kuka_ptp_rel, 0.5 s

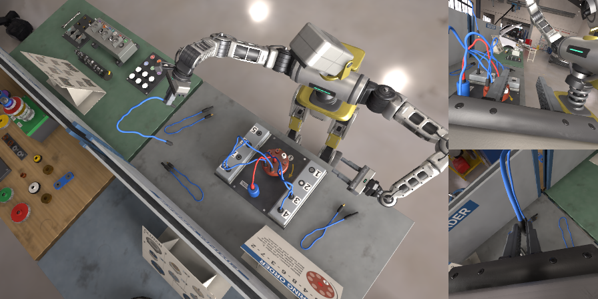R joints 137 50 -93 65 74 -101 -137, 513 -456 556, 58 -34 -74, -59 -80 -9, 11. L joints 105 76 -121 103 7 75 -109, 360 200 298, -16 -99 5, -99 16 0, 50. Torso joints 468. Base. Camera 823 169 1539, -23 -31 -92, -52 84 -16

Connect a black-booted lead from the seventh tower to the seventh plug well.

R: PTP_REL {A1 -0.39, A2 -0.59, A3 -0.12, A4 -0.86, A5 -0.07, A6 0.31, A7 -0.24}
R: GRIP(0.0)
L: PTP_REL {A1 -0.40, A2 -0.67, A3 -0.07, A4 -1.02, A5 0.39, A6 0.48, A7 -0.28}
SET_base({forward -77.3, left 5.0, turn_left -7.81})
